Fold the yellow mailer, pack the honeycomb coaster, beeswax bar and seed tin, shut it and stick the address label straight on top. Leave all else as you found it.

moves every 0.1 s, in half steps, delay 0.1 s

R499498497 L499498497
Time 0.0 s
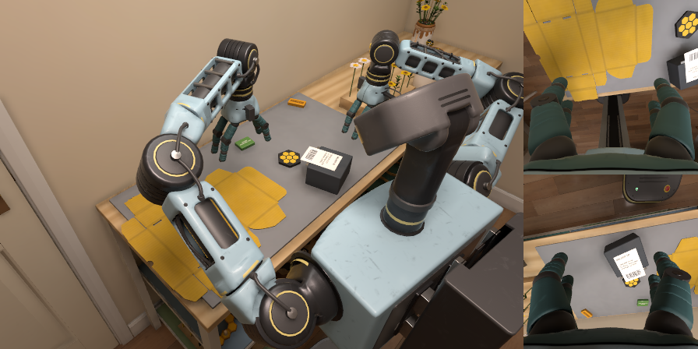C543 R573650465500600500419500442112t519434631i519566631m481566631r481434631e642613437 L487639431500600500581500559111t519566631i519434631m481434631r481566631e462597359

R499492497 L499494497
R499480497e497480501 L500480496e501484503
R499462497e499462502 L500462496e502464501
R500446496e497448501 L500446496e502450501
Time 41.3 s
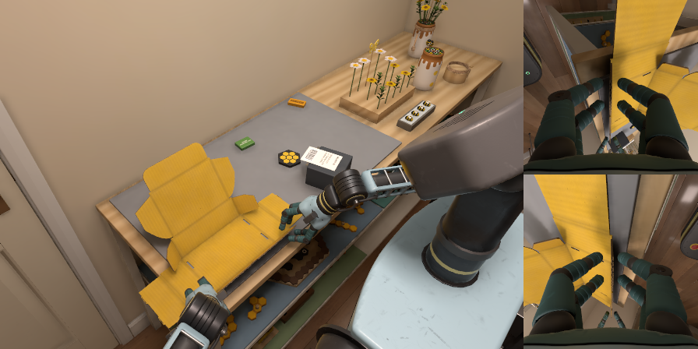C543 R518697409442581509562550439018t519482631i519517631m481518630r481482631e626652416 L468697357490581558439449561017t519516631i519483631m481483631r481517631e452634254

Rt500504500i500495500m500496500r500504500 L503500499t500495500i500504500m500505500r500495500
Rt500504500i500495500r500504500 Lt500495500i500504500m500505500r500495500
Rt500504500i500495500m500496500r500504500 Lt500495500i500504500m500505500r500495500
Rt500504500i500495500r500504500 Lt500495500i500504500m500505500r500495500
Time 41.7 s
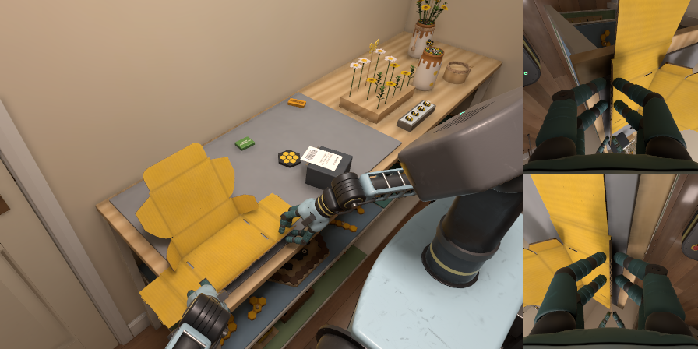C543 R518698408442581509561551439008t519487631i519511631m481514630r481486631e625654416 L468698358490581558439449560006t519510631i519487631m481489631r481512631e452635255

Rt500505500i500495500m500496500r500504500 Lt500496500i500504500m500505500r500495500
R499498502504492498500t500505500i500495500r500504500 L500496500498508503500t500500499i500504500m500501500r500495500
R495494504509480494500t500499500i500500499m500496501r500504500 L495494504492520509500t500493497i500509496m500511495r500490495
R492492505515468488500i500500499r500504500 L493494507487532513500t500482489i500526484m500528482r500473483
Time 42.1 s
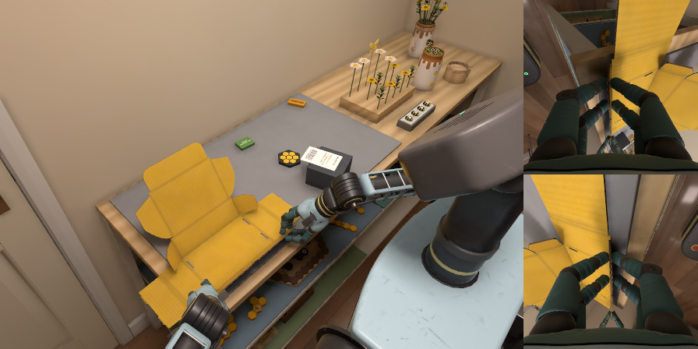C543 R518698408442581509562551440000t519492631i519508632m481510630r481491631e625654416 L468698358490581558440449561001t519507631i519490631m481492632r481508632e452635255

R491492506517464484500m500496500r500499500 L494492510483536516500t500472481i500538470m500540467r500462468
R489492507517462484500t500508497i500488495m500491495r500510495 L494492510483538516500t500471479i500540466m500542463r500460464
R490492505515462483500t500520490i500471483m500474484r500527483 L495490511483538516500t500472480i500540466
R488490504515460483500t500528481i500459467m500463469r500540468 L498490511485540517500
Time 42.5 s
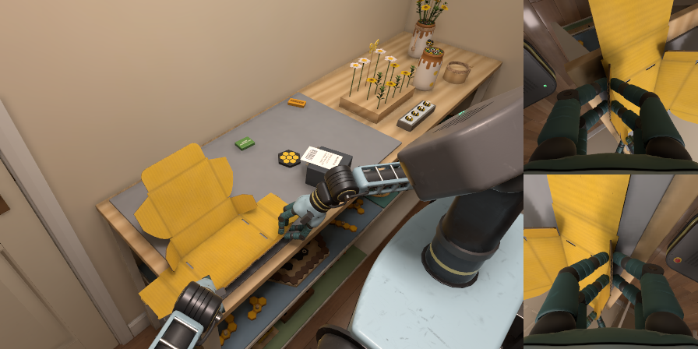C543 R516697410448585505577550459000t519491631i519508631m481507631r481491631e621653419 L467697360494585552458450576000t519504630i519492630m481493631r481506630e450634259

R489490503517460484500t500529480i500458463m500461466r500542464 L498492511485540517500t500473481
R490492501517460484500 L500492512483540516500
R489492498517462484500t499527481i500458462 L500492512483538516500
R490492496517462484500 L504492509483538516500
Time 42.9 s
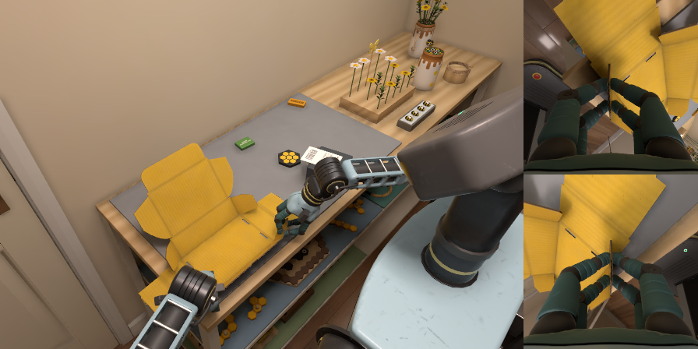C543 R514696410455590502588544484000t519495629i519507631m481506630r481493630e614653421 L466696362497590544483456588000t519504630i519492630m481494631r481506630e449633264

R494492491517462484500 L508494505485538517500e491486537
R498494487517460484500 L513494501485540517500e493490534
R501494484515460483500 L517494499485540517500e493488534
R503494480515462483500 L520494498483540516500e495494535
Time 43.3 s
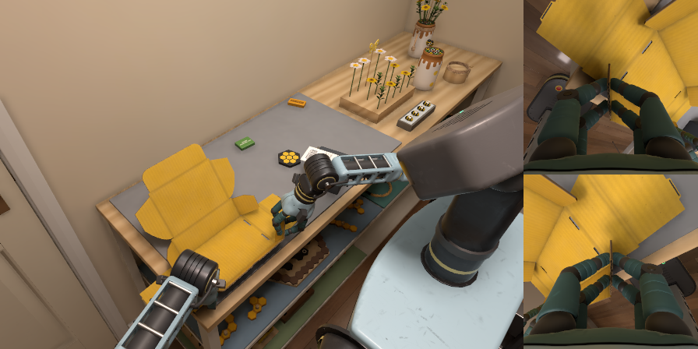C543 R513695409464593503593535510000t519495629i519506631m481506630r481493630e607653423 L467695363497593536509465593000t519504630i519492630m481494631r481506630e447631271

R505494477515462483500 L524494496483538516500
R507494474517462484500 L525494494483538516500
R510496473517460484500 L529494492483538516500
R509496470517460484500 L529496492483540516500
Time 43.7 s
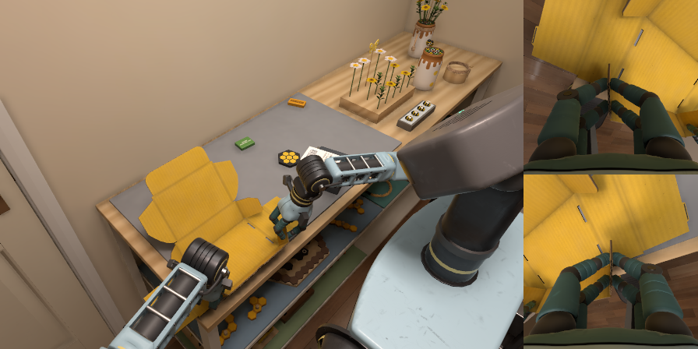C543 R514694406473596505591523535000t519495629i519506631m481506630r481493630e601652424 L471694362495596527534476591000t519504630i519492630m481494631r481506630e446630277

R512496470515460483500 L530496490484540514500
R511498467515462483500 L532498490484540514500
R513498468515462483500 L533498488483540516500
R511498467515462483500 L533498488483538516500
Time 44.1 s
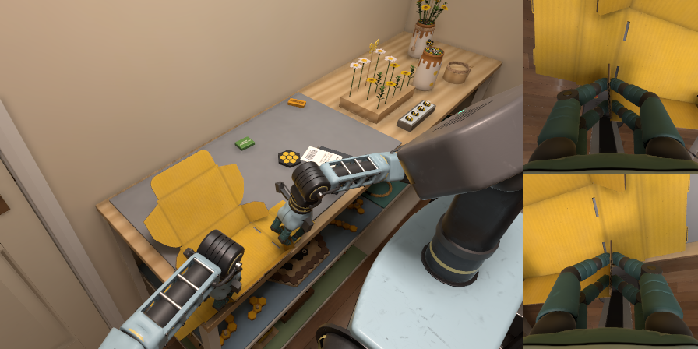C543 R515694401482598509581510557000t519495629i519506631m481505630r481493630e595651424 L476693361491598519557490582000t519504630i519492630m481494631r481506631e446629283

R514500466515460483500 L533498488483538516500
R515500465517460484500 L536498487483538516500
R516500463517460484500e464490501 L537500485483540516500
R513500471513468487500e470486503 L531500488487534513500
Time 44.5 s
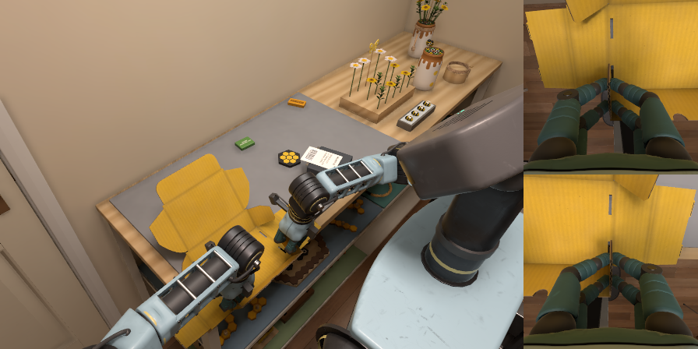C543 R518694395489598516566496575000t519495629i519506631m481505630r481493630e589651424 L482693359485598511575504566000t519504630i519492630m481494631r481506631e447628290

R509500482
L508498495
hold
hold
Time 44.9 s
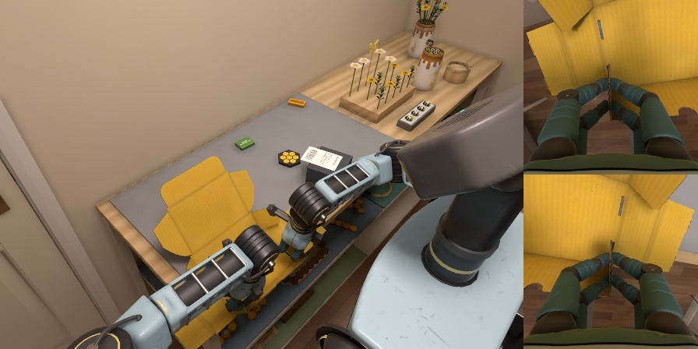C543 R519694391492598520554487583000t519495629i519506631m481505630r481493630e585649424 L485693357480598508583512554000t519504630i519492630m481494631r481506631e448628295

Lt500474482i500540465m500541463r500460464
R503498502496506502500t500515492i500475484m500478486r500524485 L499500497502494497500t500486492i500524486m500524485r500476485
R507498504492518509500t500501500i500501500m500499500r500499500 L494498494507482493500t500499500i500499500m500500501r500500499
R510498506487528513500t500498500i500502500m500502500r500498500 L492496490512472489500t500502500i500498500m500498500r500502500
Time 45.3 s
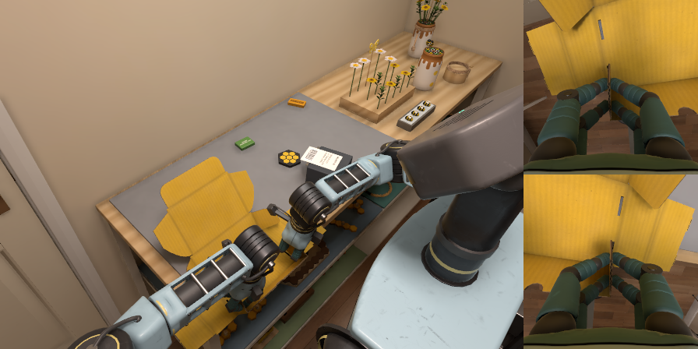C543 R519693392492598519556489582000t519494630i519507631m481506630r481493630e586649424 L485693357481598509582511556000t519505630i519492630m481493631r481506631e447628294

R512496507486534515500t500496500i500504500m500504500r500496500 L491496488516466486500t500504500i500496500m500496500r500504500
R511496509484536514500t500489500i500510500m500511500r500490500 L491494488517464484500t500511500i500491500m500490499r500510500
R511496509483536516500t500486501i500513500m500514500r500487500 L491496488515464483500t500515501i500486500m500487500r500514500
R518486509485536517500t500490501i500513499m500510500r500491500 L492486483515464483500t500511501i500486500m500490500r500510500
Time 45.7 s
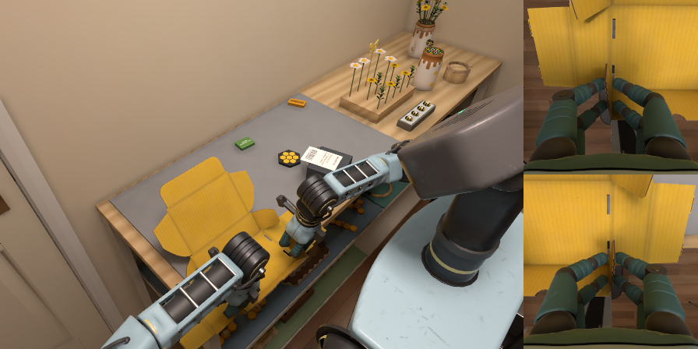C543 R521693393486598512572501569012t519486630i519515631m481513631r481486631e593650425 L483693355487598514569498572012t519512630i519484631m481487631r481513631e446629287

R530468509485536517500i500505499m500505500 L491468473517462484500i500494500
R540458511483532516500 L491458461515468483500i500499500
R548458513481520516500i500498500 L488458450516480482500i500503500
R550474515478506517500 L488474448516494477500i500504500
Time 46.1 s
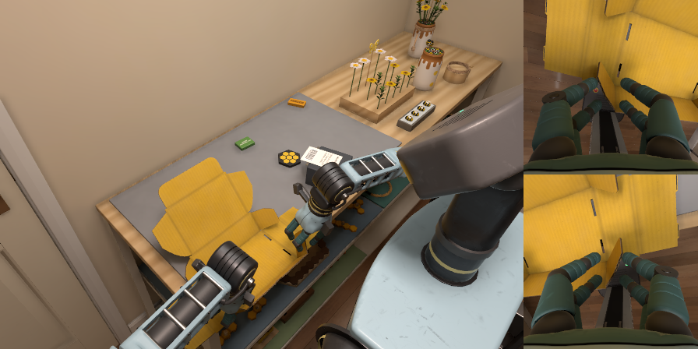C543 R526688395478597506584516552027t519479631i519523630m481520631r481479631e603648426 L482687350494597522551484584029t519520631i519475631m481479631r481521631e446628275

R549496516474492519500 L486496451519508474500
R546514517473482521500 L484512454521518473500
R545520519472478523500 L480520457522522472500
R544522520472476523500 L480524457522522472500
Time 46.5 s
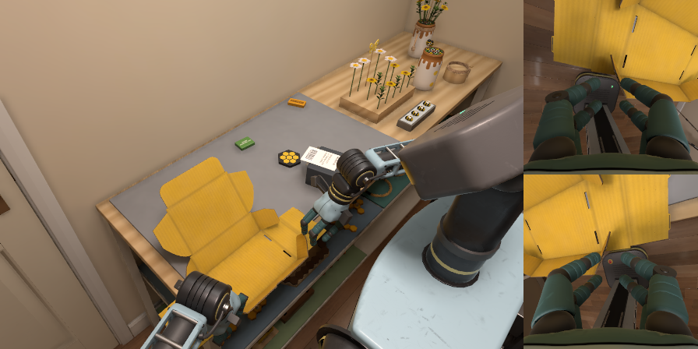C543 R534687397467594489578534552026t519479631i519521631m481520631r481479631e624638424 L479687342511594533552466579025t519521631i519479631m481479631r481521631e451625254

R543522522472478523500 L480524457522522472500
R541524521472478523500 L480524457524522473500
R541524521472478523500 L480524457524522473500
R537528520473480525500 L481528462524520473500
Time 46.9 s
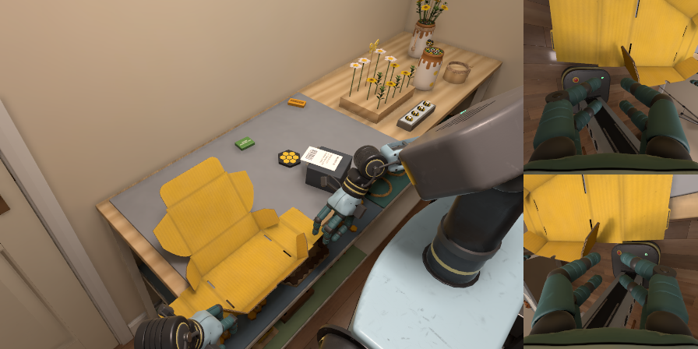C543 R542691400458585468565553554026t519479631i519521631m481520631r481479631e638625419 L476691335532585543554447566025t519521631i519479631m481479631r481521631e459622239

R532532517473484525500 L485534467527518472500
R525540513471488527500 L489540476529514473500
R517548511470492529500 L489546484530508471500
R512554507471496531500 L492552490530504471500
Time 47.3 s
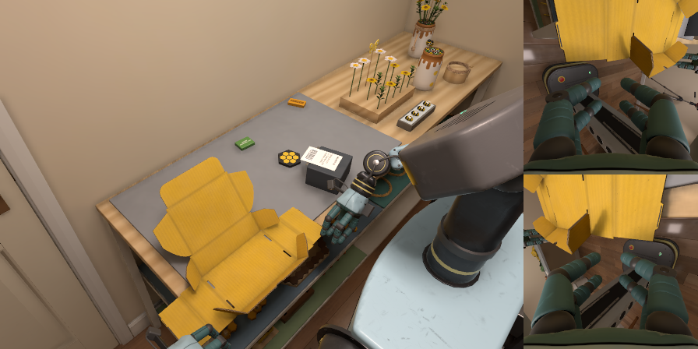C543 R547697403449570450550571549026t519479631i519521631m481520631r481479631e641622417 L474697329550570551549428550025t519521631i519479631m481479631r481521631e462622236

R507558507471498531500 L494558494530502471500
R504548505477500526500 L498548496525500478500
R502528501 L498528499516500486500
R501510498
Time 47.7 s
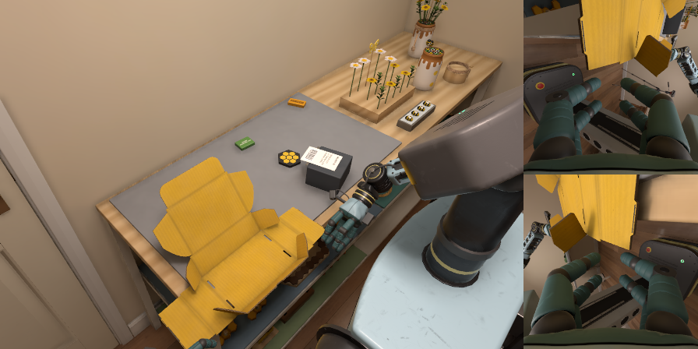C543 R547706404440551439536586536026t519479631i519521631m481520631r481479631e638631418 L473706329561552560536414537025t519521631i519479631m481479631r481521631e459627240

hold
hold
hold
hold
hold
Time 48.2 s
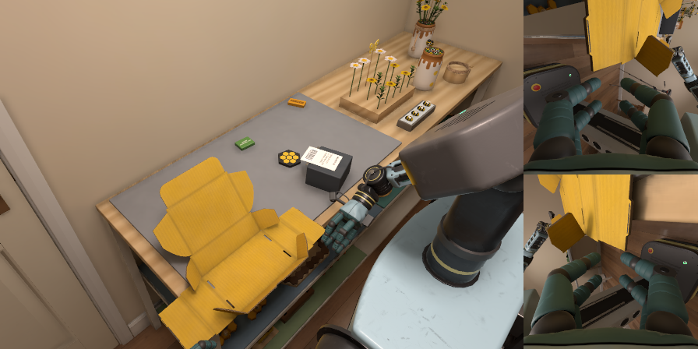C543 R547707404439550439535587535026t519479631i519521631m481520631r481479631e638632418 L473706329562550561535413536025t519521631i519479631m481479631r481521631e458628241

L500500500
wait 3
R491498511 L489500510
R482498522t500504500i500496500m500496500r500504500 L478498524t500495500i500505500m500505500r500495500
R472500530 L470498533
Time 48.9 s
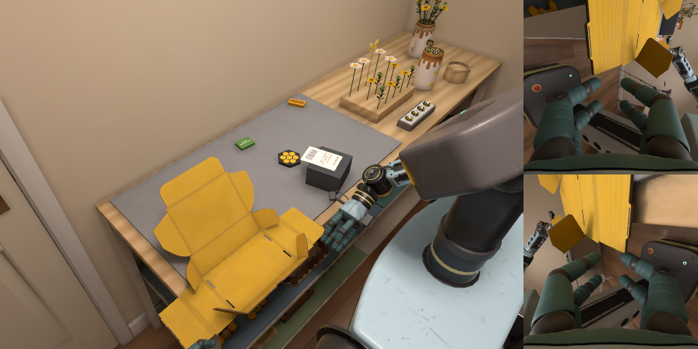C543 R547707405439550439535587536026t519479631i519521631m481520631r481479631e638632418 L471707330562550561535413535025t519520631i519479631m481479631r481521631e458629242

R473500528500502500500t500504500r500504500 L470500533t500495500i500505500m500505500r500495500e483510532
R481500519t500504500i500496500m500496500r500504500 L479500522t500495500i500505500m500505500r500495500
Rt500504500i500496500r500504500 Lt500495500i500505500m500505500r500495500
Rt500504500m500496500r500504500 Lt500495500i500505500m500505500r500495500
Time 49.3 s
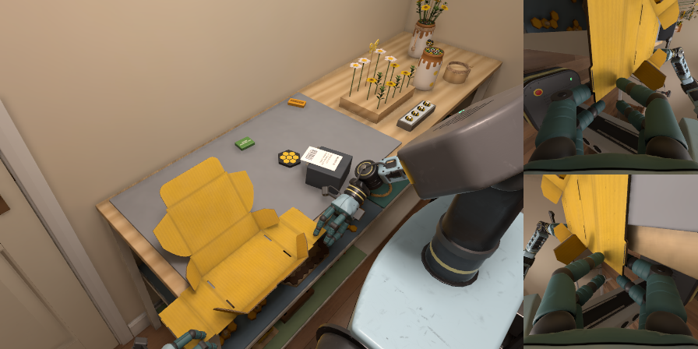C543 R542707410439550439536587535015t519485631i519516631m481516631r481484631e635636419 L467707335562550561535413535012t519514631i519485631m481485631r481515631e455630247

Rt500504500i500496500m500496500r500504500 Lt500495500i500505500m500505500r500495500
Rt500504500i500496500r500504500 Lt500495500i500505500m500505500r500495500
Rt500504500i500496500m500496500r500504500 Lt500495500i500505500m500505500r500495500
Rt500505500i500496500m500496500r500504500 Lt500500499i500500499m500505500r500495500
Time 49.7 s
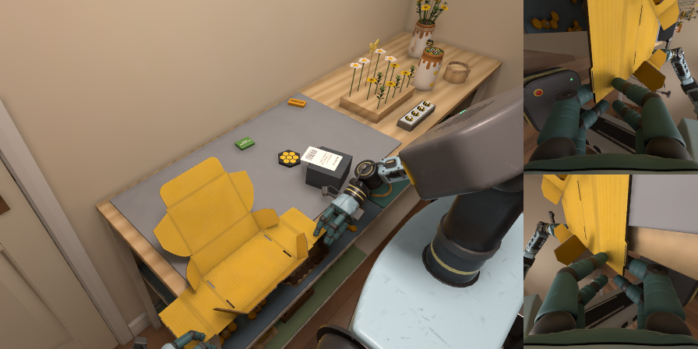C543 R542707410438550439536586535006t519489631i519512631m481512631r481489631e635636419 L467707335562550561535413535003t519509632i519489632m481491631r481509631e455630247

R500494500501500498500t500499500i500496500r500504500 L503494499498500503500t500498499i500503498m500502499r500499499
R497472498512500489500i500501500m500496500r500504500 L505472503487502513500t500486493i500521489m500518490r500483490
R493446493524500477500m500496500r500504500 L504446509476502523500t500475485i500536476m500533476r500468476
R489432484532504468500 L498432522471506531500t500470479i500543464m500540464r500460465
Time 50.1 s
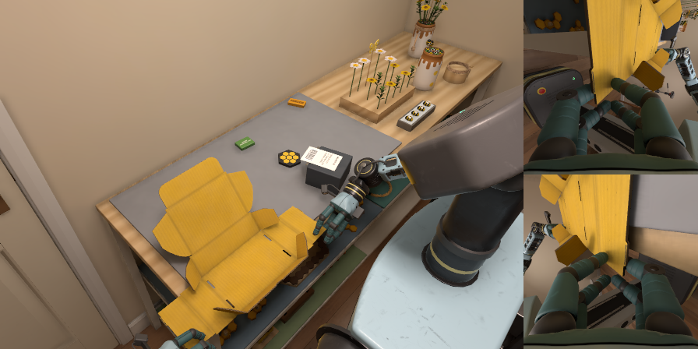C543 R542704410441555441539584538005t519489631i519511631m481508631r481493631e635635419 L467704336560555558539417539000t519506630i519491631m481495630r481506630e455629246

R487432475533510466500t500507497i500489496m500492496r500509496 L492434535469510535500t500472480m500539465r500462466
R486442465530520467500t500519490i500471484m500475484r500526483 L476442553472520534500
R486450458526528469500t500527483i500460470m500463469r500538468 L465450568474526534500
R482456453521534470500t500526482i500459465m500461465r500539464 L459456581477532533500t499474482r500462467e453488614
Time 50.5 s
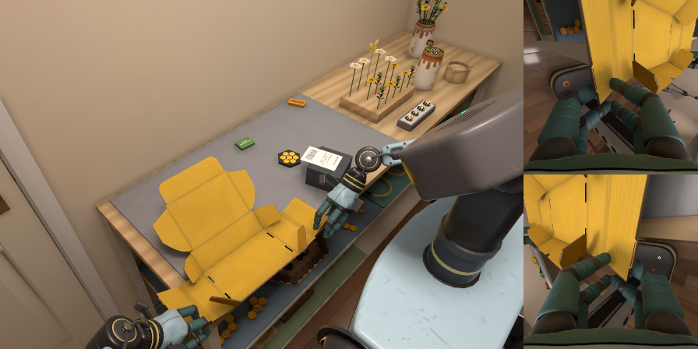C543 R540694406451576458558565549000t519494629i519508630m481505630r481495630e638626419 L464693342550575542558434548000t519504629i519492630m481496630r481505629e454625247

R473460453520534472500t500524484i500460466m500462466 L462460587478534531500
R459464460518534471500r500538465 L467464595481534531500
R447468472517532468500 L471468600483534532500
R433470482516532467500 L479470602484532533500
